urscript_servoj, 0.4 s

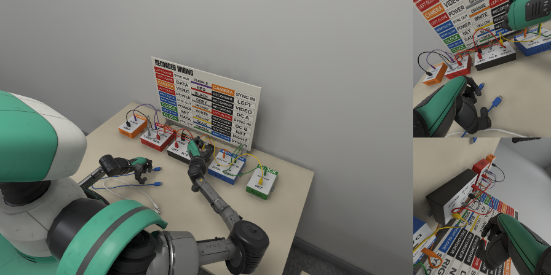R joints 54 39 -84 96 -43 -30 23, 597 -48 157, 97 -13 -18, 13 99 0, 0, tips 18 36 106, 19 58 107, 6 44 74, -10 40 66, -21 39 60. L joints -15 13 -19 129 -8 -71 44, 376 117 67, 7 -24 -97, -97 -26 0, 16, tips 17 -25 106, 17 -69 107, 6 -43 74, -10 -40 66, -22 -39 60. Torso joints 319. Base. Camera -26 -421 917, 61 36 -70, 50 -87 -1
servoj([0.9433, 0.6886, -1.4669, 1.6805, -0.7425, -0.5222, 0.3955]) # right
rq_move(255) # right
set_thumb([0.018, 0.036, 0.106]) # right
set_index([0.019, 0.058, 0.107]) # right
set_middle([0.006, 0.044, 0.074]) # right
set_ring([-0.010, 0.040, 0.066]) # right
set_little([-0.021, 0.039, 0.060]) # right
servoj([-0.2622, 0.2265, -0.3284, 2.2588, -0.1344, -1.2355, 0.7685]) # left
rq_move(212) # left
set_thumb([0.017, -0.025, 0.106]) # left
set_index([0.017, -0.069, 0.107]) # left
set_middle([0.006, -0.043, 0.074]) # left
set_ring([-0.010, -0.040, 0.066]) # left
set_little([-0.022, -0.039, 0.060]) # left
set_torso([0.319])
set_base([0.000, 0.000, 0.0000])

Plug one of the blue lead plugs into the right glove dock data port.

servoj([0.9460, 0.6888, -1.4683, 1.6821, -0.7372, -0.5231, 0.3914]) # right
set_index([0.019, 0.058, 0.108]) # right
set_ring([-0.010, 0.040, 0.065]) # right
servoj([-0.3702, 0.2170, -0.3607, 2.1737, -0.3706, -1.0096, 1.3046]) # left
set_ring([-0.011, -0.040, 0.066]) # left
set_little([-0.021, -0.038, 0.060]) # left
set_base([0.000, 0.000, 0.0001])
